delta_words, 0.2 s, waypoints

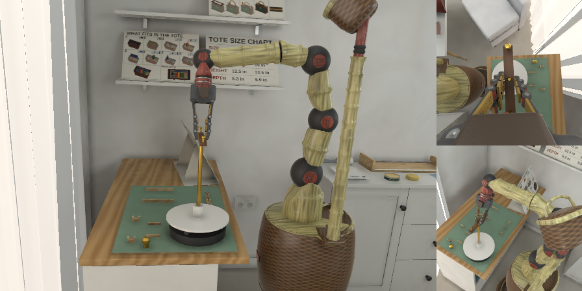R -43 316 1345, 3 94 -34, -99 -1 -11, 23. Camera 714, 1 26 97, 100 -5 0

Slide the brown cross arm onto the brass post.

R down 6 tipaway 0 close 10
